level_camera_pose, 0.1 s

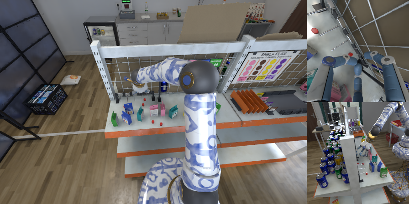R -85 550 624, -6 82 56, 81 -29 52, 15, tips 0 -10 133, 23 13 147, -9 6 132. Base. Camera 682, 0 73 68, 100 0 0
R479638406494582556581471552015t500500500i500500500m500500500 B500500500

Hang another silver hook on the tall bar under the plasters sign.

R470643409494583555581472552015
